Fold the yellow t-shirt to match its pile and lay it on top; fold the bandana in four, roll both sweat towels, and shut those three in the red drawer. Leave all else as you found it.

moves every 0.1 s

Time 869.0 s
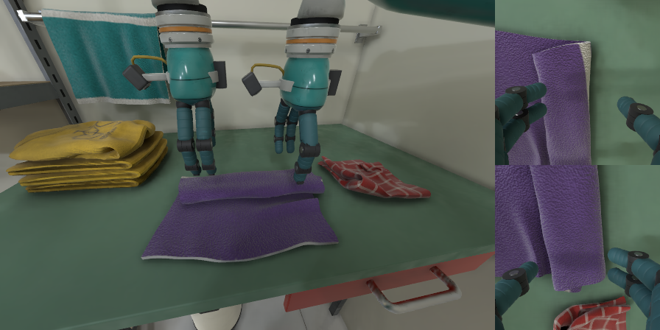C531 R522535317499600507493493600068t500452646i512537647m488537647e589489283 L484532314500600507493493599069t500549646i512463646m488462647e416462283 E500530

R501500493t500509500i500488500m500488500 L501500493t500491500i500512500m500512500
R500499494t500509500i500488500m500488500 L501499493t500491500i500512500m500512500
R500499494t500512500i500488500m500488500 L500499494t500489500i500512500m500512500
R501500493t500512500i500488500m500488500 L500499493t500488500i500512500m500512500
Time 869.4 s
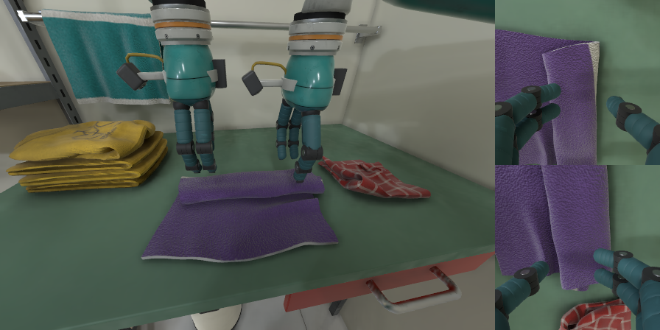C531 R522535314499600507493493600042t500464646i512523647m488523647e590489283 L484532311499600507493493599043t500537646i512477647m488476647e415462282 E500530

R501500493t500512500i500495500m500495500 L501500493t500488500i500505500m500505500
R500499493t500513500i500495500m500495500 L501500493t500487500i500505500m500506500
R500500493t500513500m500497500 L500500493t500487500i500503500
R500501492t500502499i500497499m500497499 L500501492t500498499m500503499
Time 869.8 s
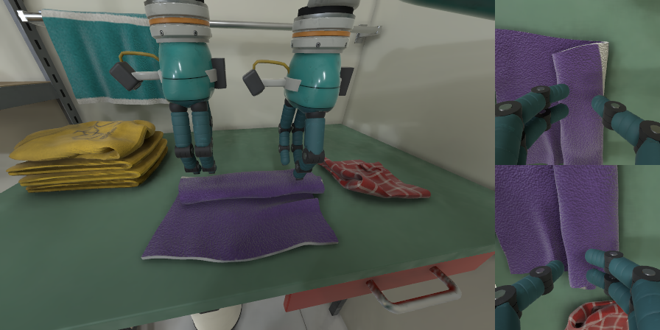C531 R522535311499600507493493600019t500480646i512515647m488516647e591490282 L484532308499600507493493599020t500521646i512484647m488484647e414461282 E500530

R500502491t500504498i500494498m500494498e504498499 L500502491t500496498i500506498m500505498
R501502491t500502500i500499500m500499500e505494500 L501501491t500498500i500501500m500501500
R501501492t500507498i500497499m500497499e505493500 L501501492t500493499i500503499m500503499
R501501492t500509497i500496498m500495498e504494500 L501501492t500491497i500504498m500505498
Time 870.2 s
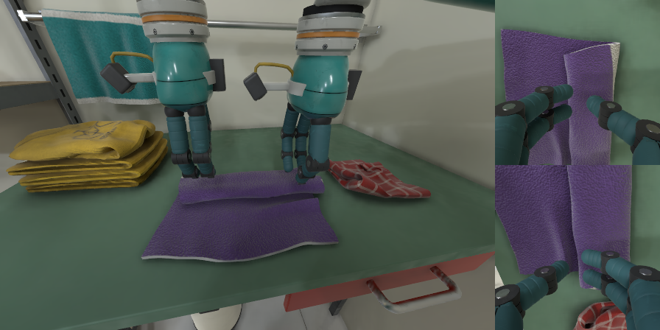C531 R522535307500600507494493600012t500484645i512512646m488513646e593488282 L484532304499600507493493599012t500517645i512487646m488487646e414461282 E500530

R500501492t500501501i500502501m500501501 L500502492t500498501i500499501m500499501e499497499
R500502491t500498501i500501501m500501501 L500502491t500501501i500499501m500499501
R501502491t500497502i500504501m500504501 L500501491t500503502i500497502m500496502
R501502492i500502501m500502501 L501502491
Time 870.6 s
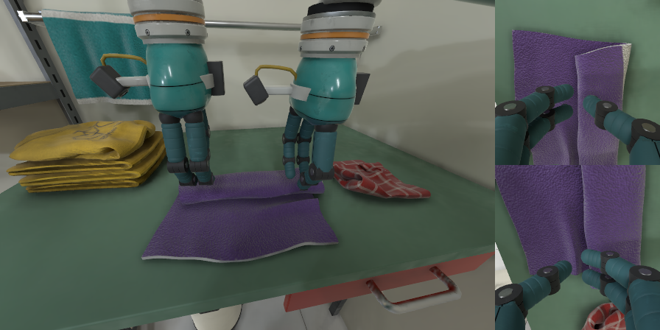C531 R522536303499600507493493600010t500485645i512512646m488512646e594488281 L485533300499600507493493599010t500515645i512488646m488488646e413461282 E500530

R501501492 L501502492i500498500
R501501492 L501501492
R500501492 L500501492
R500502492 L500502492
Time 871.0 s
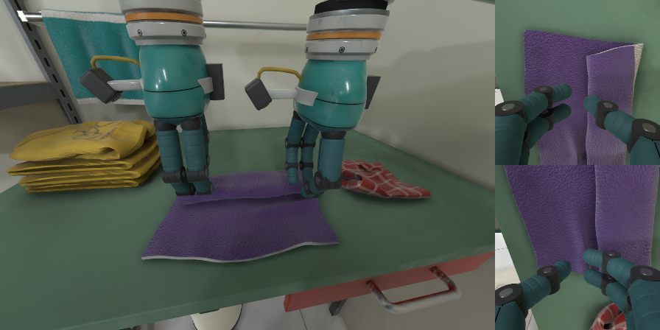C531 R523537299499600507494493600012t500485645i512514647m488514647e595489281 L485534297499600507493492599012t500515645i512486646m488486647e413461282 E500530

R500505493 L500505493
R500507496 L501507496
R500508497 L501508497
R500508497 L500508497
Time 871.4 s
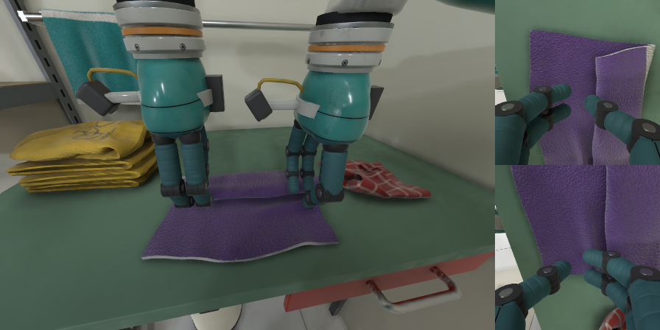C531 R523539297499600507494493600012t500485645i512514647m488514647e596490280 L485536295499600507493493599012t500515645i512486646m488486647e413463282 E500530

R500509497 L500508497
R500509497 L500509497
R500509498 L500510498
R500509499 L500510499
